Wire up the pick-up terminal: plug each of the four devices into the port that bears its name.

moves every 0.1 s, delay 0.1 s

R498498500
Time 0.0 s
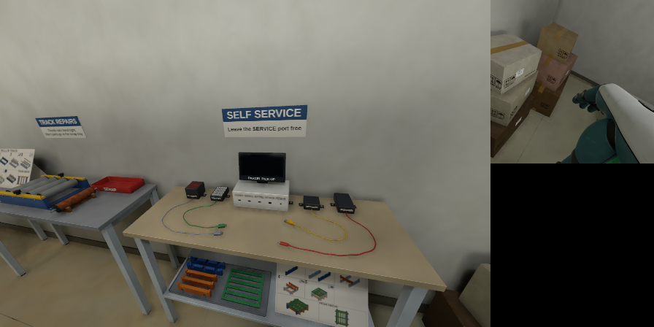C524 R630581260528594519594476477096t515488623i521606624m504606625r487607622l472604602e583497189 E534517

Rm500498500
Ri498500500m500481499r500489501l500498501
Ri496500500m500456485r500458494l502476507
Ri495500500m502446462r502437467l506446496
Rm502461457r503451448l507440468
Ri498500500m502484471l505464455
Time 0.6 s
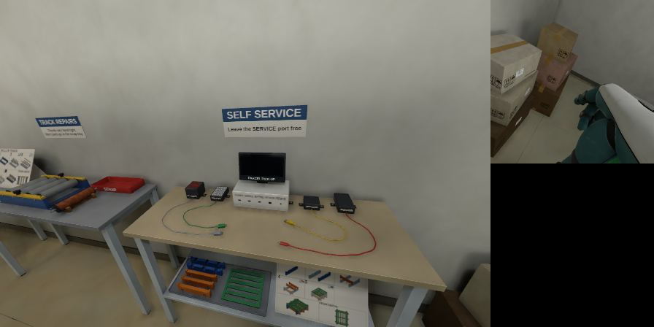C524 R630581260528594519594476477076t515488623i517605624m505552598r489548601l476560605e583497189 E534517

Rl501490466
Rm500499494
Rm500500495r500500498l500502495
Rr500501496l501501497 B500501502
Rr500501496 B500502508
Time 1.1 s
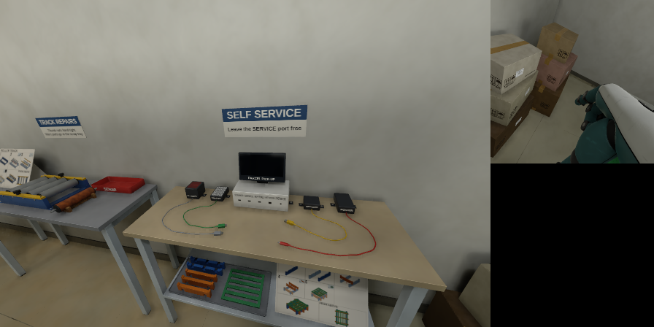C524 R630581260528594519594476477072t515488623i515606624m506544575r490539569l479539561e583497189 E534517

Rr500500498l500500499 B500505517
Rr500500499 B500508526
B500510535
B499512542
B499514549
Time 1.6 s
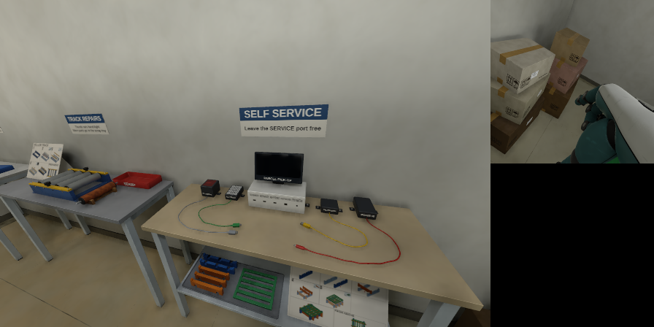C524 R630581260528594519594476477072t515488623i515606624m506544574r490540566l479539560e582496187 E534517

B499516557
B499518563
B499520568
B499521573
B498522578
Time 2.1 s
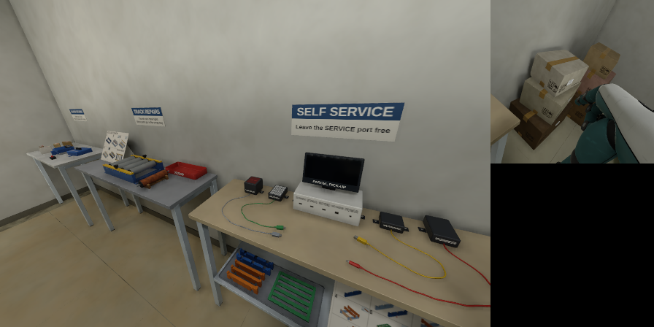C524 R630581260528594519594476477072t515488623i515606624m506544574r490540566l479539560e582496186 E534517

B498523581
B498523582
B498524583
B498524583
B498524584
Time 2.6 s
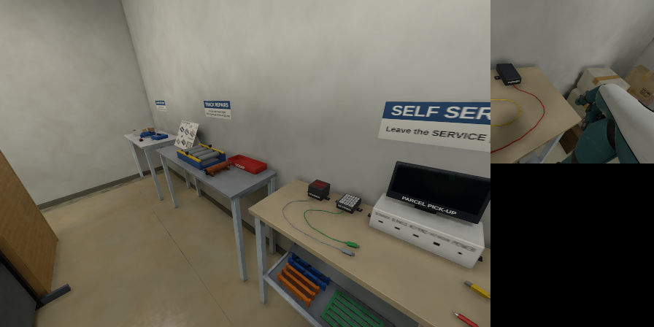C524 R630581260528594519594476477072t515488623i515606624m506544574r490540566l479539560e583496185 E534517

B498523582
B498523580
B499522576
B499521571
B499519567
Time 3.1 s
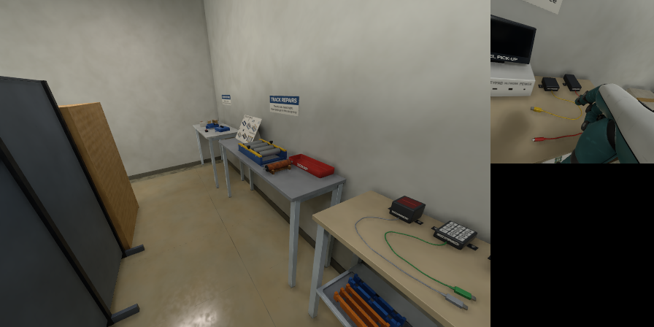C524 R630580260528594519594476477072t515488623i515606624m506544574r490540566l479539560e583497185 E534517

B499517561
B499515554
B499514547
B499512539
B500509531
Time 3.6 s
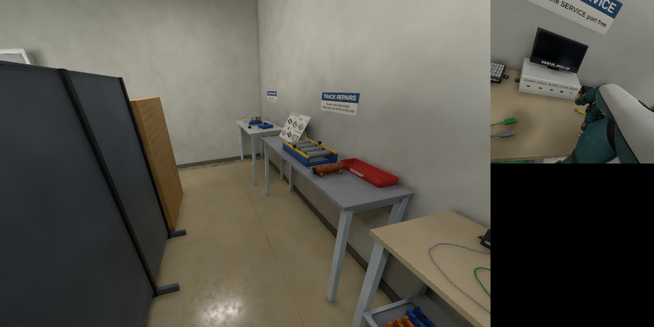C524 R630581260528594519594476477072t515488623i515606624m506544574r490540566l479539560e583497187 E534517

B500506523
B500504515
hold
hold
hold
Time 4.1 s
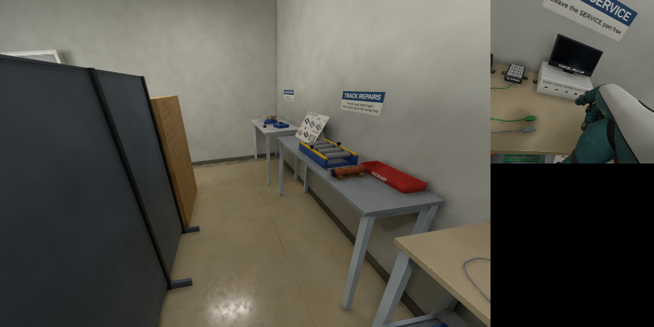C524 R630581260528594519594476477072t515488623i515606624m506544574r490540566l479539560e583497188 E534517

B500500500 E493502
E473507
E442515
E409523
E380530
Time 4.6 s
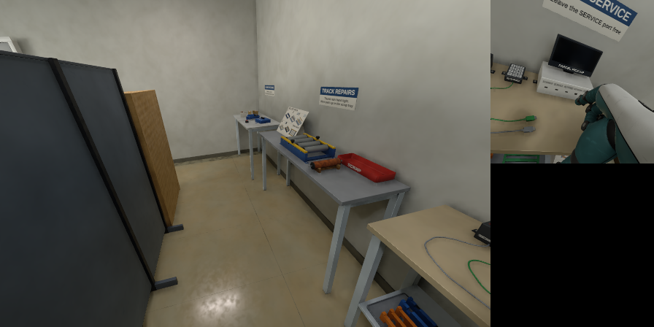C526 R624579277525594523597476490072t515488623i515606624m506544574r490540566l479539560e587495200 E526519

E360535
E350538
E352538
E366534
E392528
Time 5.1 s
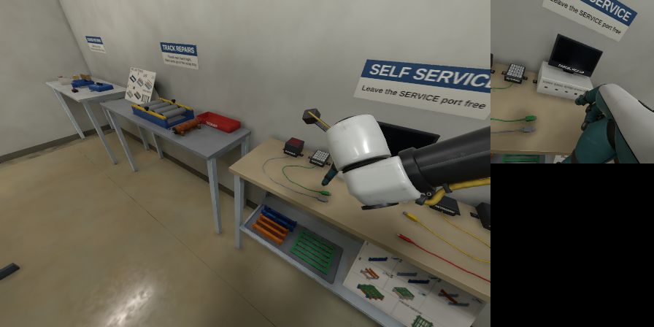C538 R558575347504594534578476557072t515488623i515606624m506544574r490540566l479539560e583491265 E484530

E426519
hold
hold
hold
hold
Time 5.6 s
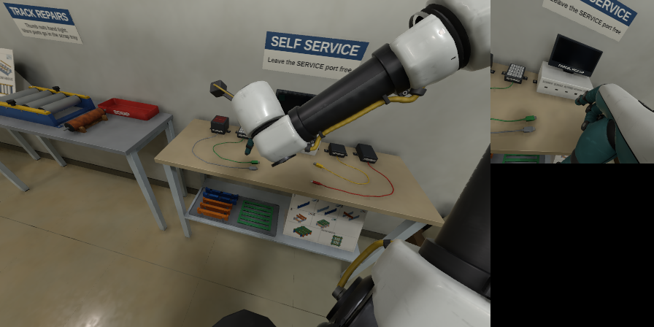C541 R517573359493594533556476579072t515488623i515606624m506544574r490540566l479539560e566489290 E465535

hold
hold
hold
R505497500498497497500t500510502i500490502
R511495501496494493500t500512502i500489502
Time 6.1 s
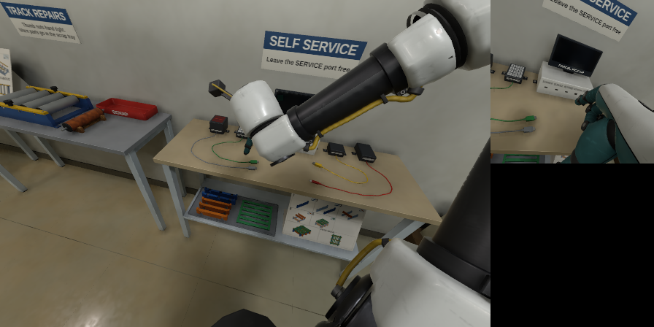C541 R516573359493594533556476580071t515488623i515605624m506544574r490540566l479539560e566489290 E465535

R517493503493491490500t500513501i500487500
R520492504492489488500t500509497i500489493
R521492506491487488500t500509492i500489488
R520493507491485489500t500511485i501489484
R520493510492484489500t501510485i501490489
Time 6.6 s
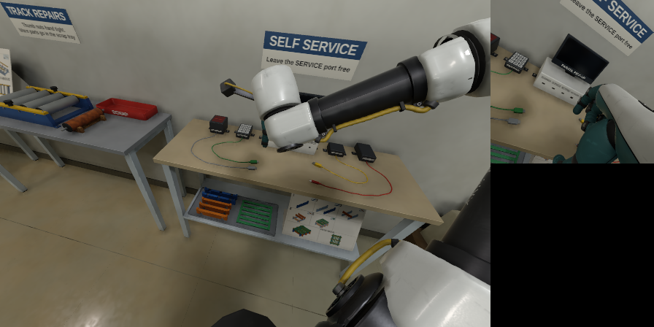C541 R526571362505598520536479591040t515508620i516582616m506544574r490540566l479539560e581499292 E465535

R521492512493483490500t501511490i501490495
R522492516495483491500t501509497i500498500
R523493521496482492500t500507498i501496498m500500499r500500499l500500499
R525496529498481492500t500502499i500496499m501500500r500501500l501500500
R527499535500481493500t500501499m500500501
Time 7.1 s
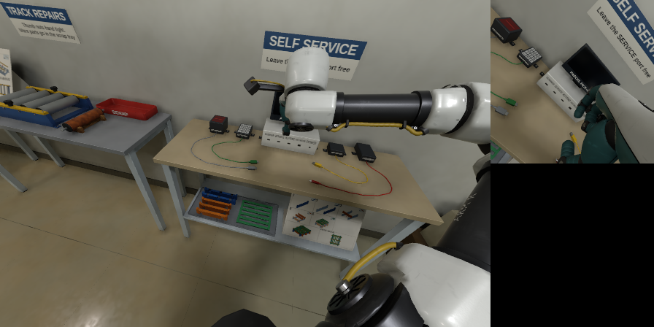C541 R537568370514598513506486599019t517523607i517571607m506544574r490540566l479539559e599523297 E465535

R527504537502484494500m500500501l500500501
R525507537504489495500t500503499i500496499m500500499l499500500
R522513538504492496500t500502500i500500501m500500499e485577519
R521520540504496497500t501506498i501495498m500500499r500500499l500500499e478570517
R520528541504499497500t501500500i500502500m500500501r500499500l501500500
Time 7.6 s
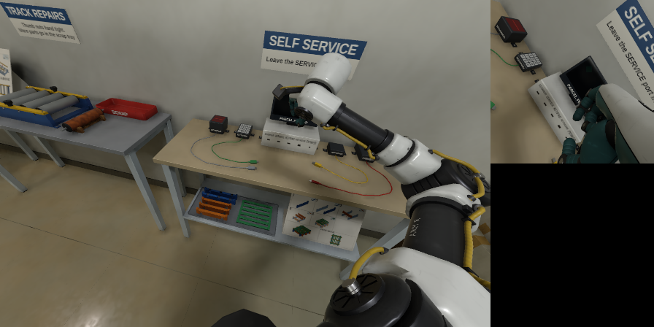C541 R550572389518596520483483597015t517525606i517567608m506544574r490541566l478539559e601561305 E465535

R516533537503502496500t500499501
R511536533502504495500
R505542529501506494500
R499548526499507493500
R491552521498508491500
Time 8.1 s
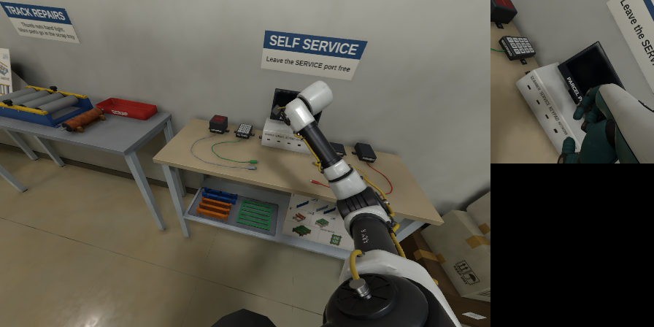C541 R557591406525595521487482598016t517526607i517569607m506544575r490540566l479539559e581592313 E465535

R483554516497508490500
R473551509496508487500
R466547503495507485500
R456541498496505483500
R451534495497503482500
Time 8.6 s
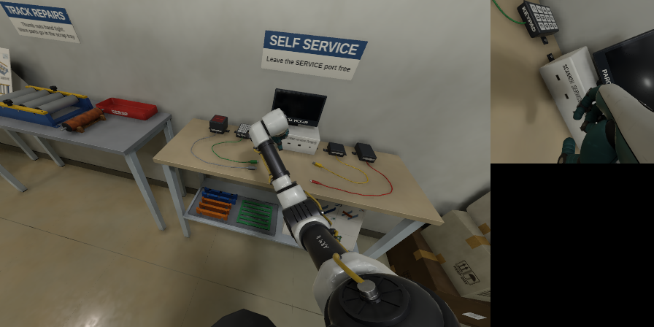C541 R546617411545589509496492600016t517526607i517569607m506544575r490540566l479539559e549609314 E465535

R446526492498501481500
R444518490498499481500
R449510490500497484500
R459504492501496488500
R477501494501498493500
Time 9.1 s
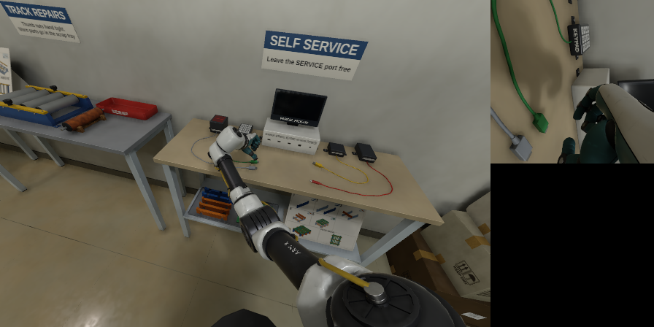C541 R522627408569573507494496600016t517526607i517569607m506544575r490540566l479539559e520612310 E465535

R491499497
R499499498500500499500
hold
R500498499
R502501500
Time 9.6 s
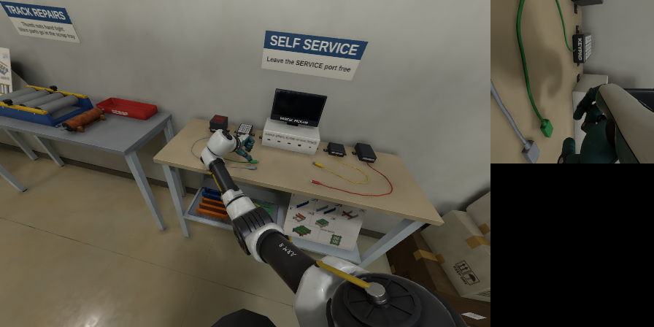C541 R518627407572569508492497600016t517526607i517569607m506544575r490540566l479539559e515612308 E465535

R506507501
R510515502500499500500
R513521504
R512522504
R507519502
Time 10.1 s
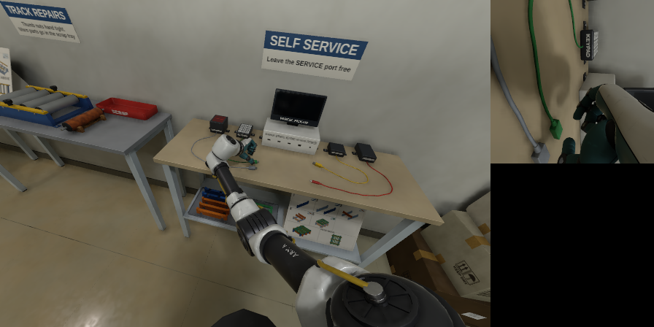C541 R522634409572569508491497600016t517526607i517569607m506544575r490540566l479539559e518613308 E465535

R502513500
R500508499
R500507498
Rt504499500
hold
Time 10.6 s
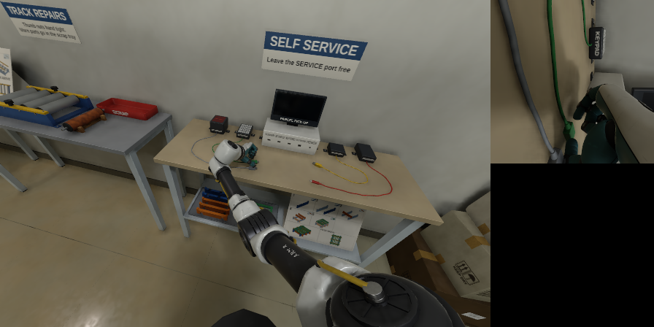C541 R523639410572569508491497600015t513526606i517569607m506544575r490540566l479539559e519613309 E465535

Rt506498501
Rt507498501
Rt508498501
R501503497t505504501i500496501
R501500497t504504501
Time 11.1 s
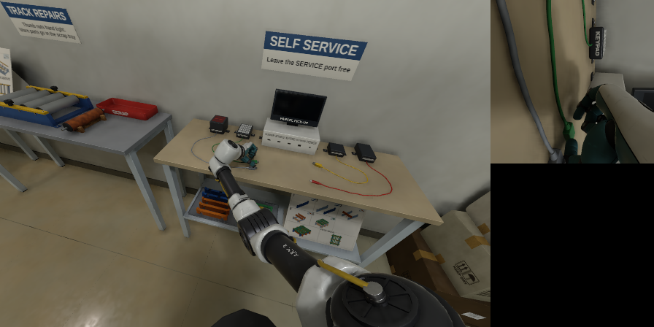C541 R523639410572569508491497600015t514526606i517569607m506544575r490540566l479539559e519613309 E465535

R501498498i501495500
Rt503503500i501495500
Ri501495500
Rt502498500i500495500
Rt502497500i500495500
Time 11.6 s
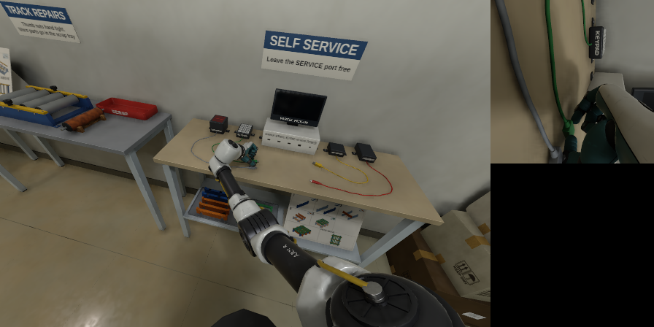C541 R523638410572569508491497600007t516530606i518561608m506544575r490540566l479539559e519613308 E465535

Ri501495500
Ri501495500
Rt502503499i500498498m500500499
Rt502509497i501494495m500500497r500500498l500500498
Rt503514494i502489492r500500497
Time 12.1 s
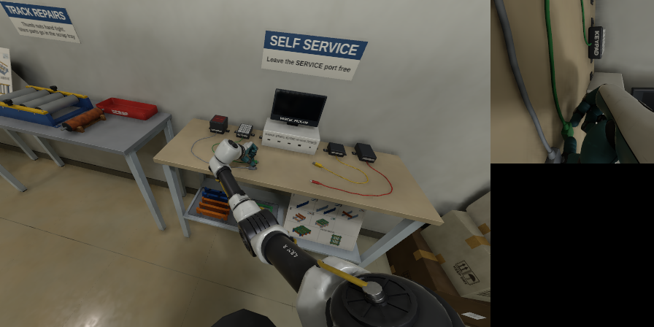C541 R523638410572569508491497600007t516528606i518557608m506544574r490540566l479539559e519613308 E465535

Rt503513494i503486491m500500497r500500497l501500497
Rm500500497r500500497
R500498498m500500497r500500497l501500498
R500492498t502511493m500500497r500500497l500500498
R501485499500499500500
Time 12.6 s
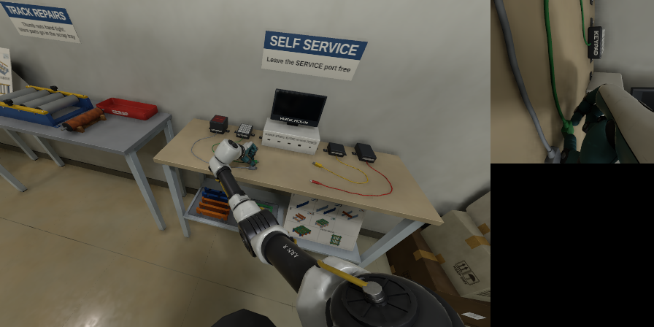C541 R523638410572569509491497600005t517531608i518559609m507544569r491540561l479539555e519614308 E465535

R505478499501496500500i503486491m500500497r500500497l500500498
R510478499500492500500t499506495i502490494m500500497l500501498
R516485498500486500500t499503496i502492496m500500497r500501497l500501498
R520492499500482500500m500500497l500501498
R523496499500480499500m500501498r499501499
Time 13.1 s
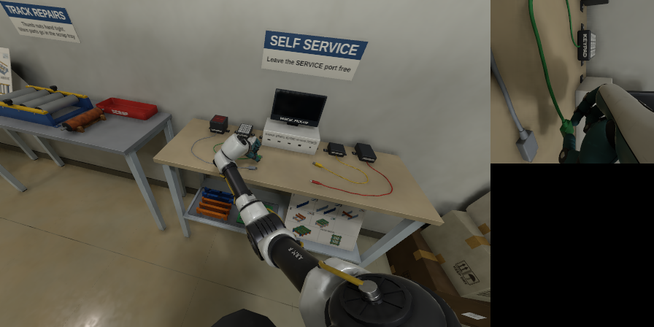C541 R527631410570569518478497597005t518531607i519558609m507544564r491540557l479540552e525616307 E465535

R523496500500479499500t499505496i501491495r499501499l500501499
R523497500499479499500t499504497r499502499
R524497499499479500500t499505496i501490495
R524497499500480500500t499507495i502489494
R524497500500480500500t500508494i503487493r500501500
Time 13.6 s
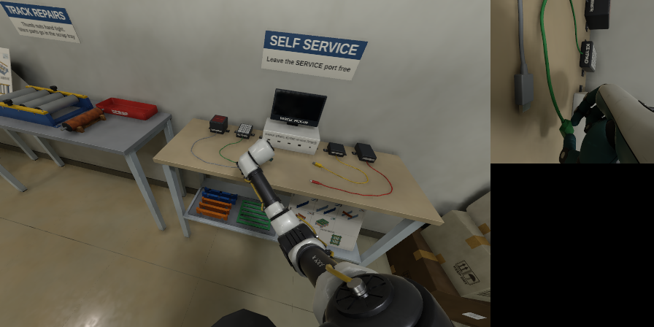C541 R538630411560569541446498584006t517531607i518558609m507545563r490542556l478542551e547621302 E465535

R524497500500479500500t500509493i503486491
R524497500499479500500t500511493i501485490
R524497500499479500500
R524497501499479500500
R525497501499479500500t502510494i503486492
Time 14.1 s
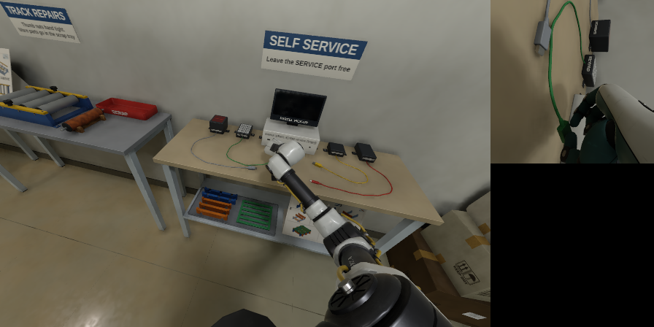C541 R549630412543569559420499560000t517538603i520550604m507545563r490543556l478542551e576613300 E465535

R524497501499480500500t502508497i502492497
R523497501499481500500t500497503i499503504m500499505r500499504l501499504
R522497502500482500500t500501503i499502503m500499512r500497510l501498509
R520498506500486501500t500502502r500498509
R512498505500492501500t500504501l500499504
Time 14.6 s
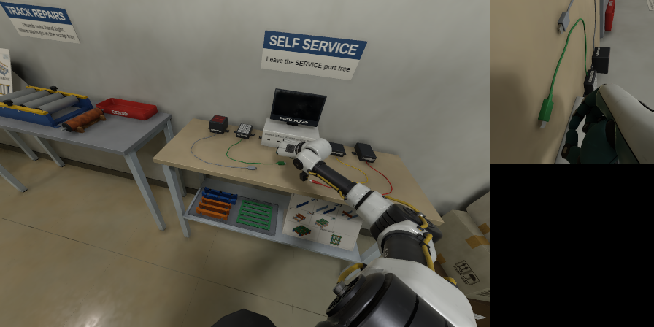C541 R559629414523569569405501531000t517537606i519551607m507543571r490540563l479540557e597591299 E465535

Rt500505500
Rt501502499i501497499m499500500
Rt501502498m500500497r500500497l500500498
R499498498500501500500t500501499i500498499m500500498r500500498
R498498497500505500500t500496500i499505500
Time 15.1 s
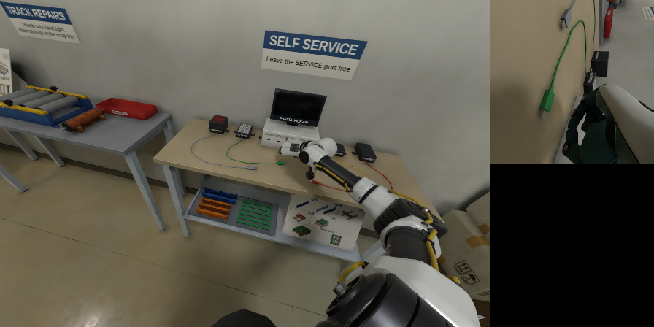C541 R561629416519569570404500527000t518540606i520551608m506544573r490540564l479539558e598588300 E465535

R495498496500509500500t500490501i498514500m500500501r500500501l500500501
R492498495500514500500t500488500i498516500m500500502r500500502
R491497495501517500500t500489501l500500502
R491496495501519501500
R491496496501520501500t500498500
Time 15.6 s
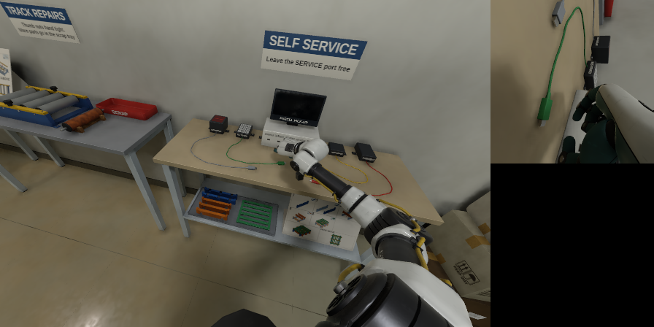C541 R559629414532569564411500545014t517526607i517568608m506544574r490540566l478539559e594595299 E465535

R491496496501520500500
R491497496501519500500
R491497496501519500500
R491497496501520500500
R491497496501520500500
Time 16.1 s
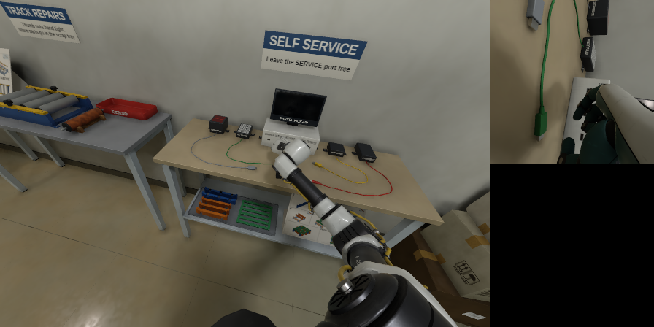C541 R556629413551569551430498572015t517526607i517568608m506544574r490540566l478539560e581609300 E465535

R491497496501519500500
R492497496500519500500
R492497496500520500500
R492497496500520500500
R491497496501519500500
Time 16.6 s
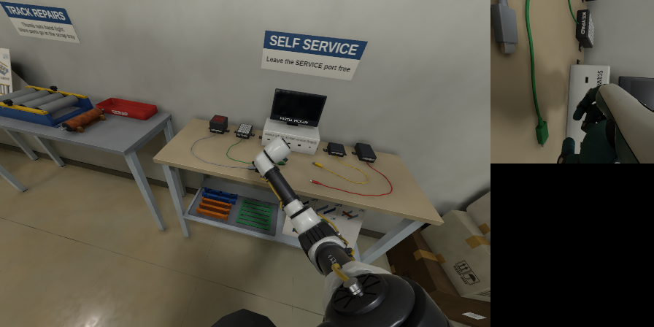C541 R552628410564570532458497591015t517526607i517568608m506544574r490540566l478539560e561618303 E465535

R492497496501519499500
R493497497500518500500
R494497497500514500500
R496497498500510500500
hold
